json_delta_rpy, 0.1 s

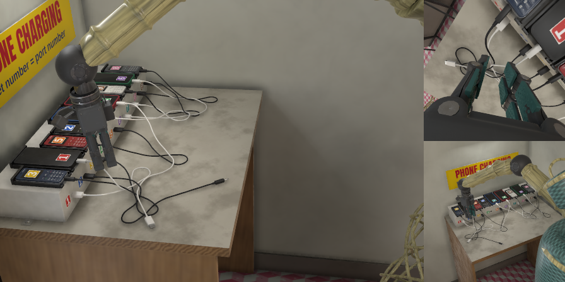R 942 -154 124, -9 1 -100, 16 -99 -2, 30. Base. Camera 825 929 802, -11 -85 -52, -99 15 -4

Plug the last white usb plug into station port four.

{"arm": {"position": {"x": -5.6, "y": 6.3, "z": -2.0}, "rotation": {"roll": 0.3, "pitch": -0.1, "yaw": 7.8}}}
